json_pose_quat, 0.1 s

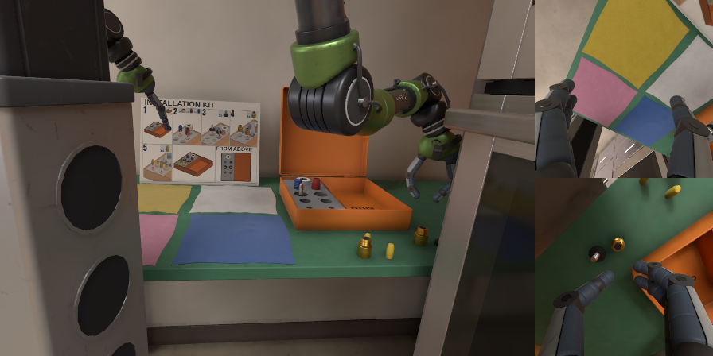R 453 -547 121, 2 6 -100, 26 96 6, 26, tips 0 -22 146, 12 21 146, -12 21 146. L 442 193 233, 0 0 -100, 70 -71 0, 126, tips 0 75 145, 12 -74 147, -12 -74 147. Base. Camera -312 -287 343, 95 16 -27, 18 -98 5
{"right": {"position": [0.453, -0.547, 0.121], "rotation": [0.005, 0.134, 0.991, 0.029], "gripper": 0.026, "thumb": [0.000, -0.022, 0.146], "index": [0.012, 0.021, 0.146], "middle": [-0.012, 0.021, 0.146]}, "left": {"position": [0.442, 0.193, 0.233], "rotation": [0.002, -0.925, -0.381, -0.001], "gripper": 0.126, "thumb": [0.000, 0.075, 0.145], "index": [0.012, -0.074, 0.147], "middle": [-0.012, -0.074, 0.147]}, "base": [0.000, 0.000, 0.000]}

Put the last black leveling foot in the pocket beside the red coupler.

{"right": {"position": [0.442, -0.578, 0.111], "rotation": [0.005, 0.164, 0.986, 0.025], "gripper": 0.027, "thumb": [0.000, -0.023, 0.146], "index": [0.012, 0.020, 0.146]}}
